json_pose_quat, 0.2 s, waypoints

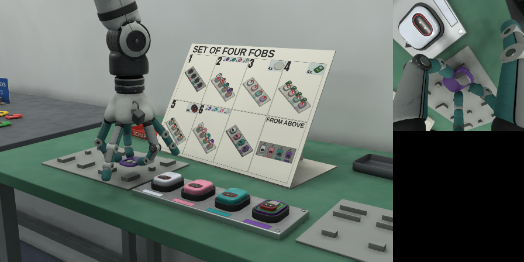R 421 -242 842, 0 2 -100, 28 96 2, 40, tips 0 -27 134, 101 -33 138, 17 23 133, -16 23 133, -101 -33 139. Base. Camera -388 -700 1138, 90 35 -24, 36 -93 -1
{"arm": {"position": [0.421, -0.242, 0.842], "rotation": [0.000, 0.142, 0.990, 0.008], "gripper": 0.040, "thumb": [0.000, -0.027, 0.134], "index": [0.101, -0.033, 0.138], "middle": [0.017, 0.023, 0.133], "ring": [-0.016, 0.023, 0.133], "little": [-0.101, -0.033, 0.139]}, "base": [0.000, 0.000, 0.000]}

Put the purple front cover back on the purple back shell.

{"arm": {"position": [0.410, -0.278, 0.854], "rotation": [0.000, 0.142, 0.990, 0.009], "gripper": 0.025, "thumb": [0.000, -0.023, 0.131], "middle": [0.015, 0.020, 0.132], "ring": [-0.014, 0.020, 0.132]}}
